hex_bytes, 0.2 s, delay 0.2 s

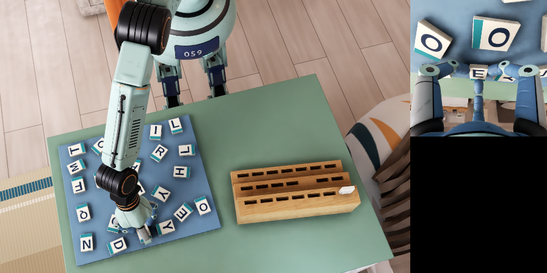R -169 1274 286, 14 95 -28, 99 -15 -2, 29, tips 0 -26 133, 21 14 132, -14 8 129. Base. Camera 1291, 0 91 41, 100 0 0

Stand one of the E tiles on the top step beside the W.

7E08D971E8858326C5E70800800800800800800800800800800800800
